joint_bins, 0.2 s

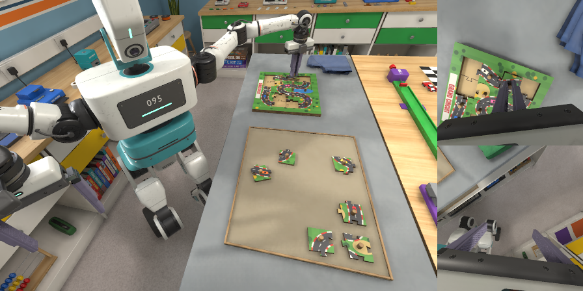R joints -7 126 28 116 130 -89 36, 341 -319 195, 0 0 -100, 0 -100 0, 128. L joints 85 121 -81 65 -90 96 103, 60 774 44, -1 0 -100, 36 93 -1, 10. Torso joints 194. Base. Camera 726 -144 628, -60 36 -71, 58 81 -8

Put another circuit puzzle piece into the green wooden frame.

128 128 128 128 128 128 128 255 128 128 127 128 128 127 128 0 128 128 128 128
